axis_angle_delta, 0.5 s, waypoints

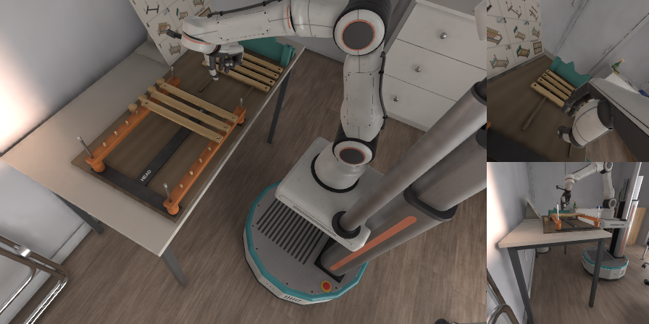R 602 -16 905, 2 -8 -100, 16 -98 8, 32, tips 21 40 177, 34 93 178, 9 93 178, -14 57 94, -30 55 85. Base. Camera 60 635 1617, 27 -46 -84, -79 -61 8

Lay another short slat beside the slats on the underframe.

position: 1.4 -10.3 -2.9; rotation: 0.99 0.02 0.11 0.8; gripper: 3.3; thumb: 0.0 0.0 0.0; index: -0.1 0.0 0.0; middle: 0.0 -0.1 0.0; ring: 0.0 0.0 0.0; little: -0.1 0.0 0.0
